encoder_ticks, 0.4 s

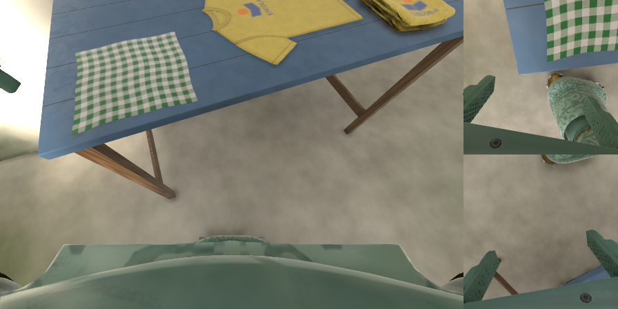R joints 169 73 -104 131 -104 142 -172, 347 -306 216, 0 0 -100, 0 100 0, 110. L joints 25 129 2 120 157 -93 52, 421 385 160, 0 0 -100, 0 -100 0, 110. Torso joints 134. Base. Head 0 66. Camera 227 0 339, 41 0 -91, 0 -100 0
3967,2877,863,3534,866,3666,86,110,2336,3521,2074,3410,3830,985,2645,110,134,0,0,2048,2048,2798

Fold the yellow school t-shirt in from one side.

3966,2877,863,3533,865,3666,85,110,2334,3521,2075,3410,3830,985,2645,110,134,40,-50,2073,2048,2797
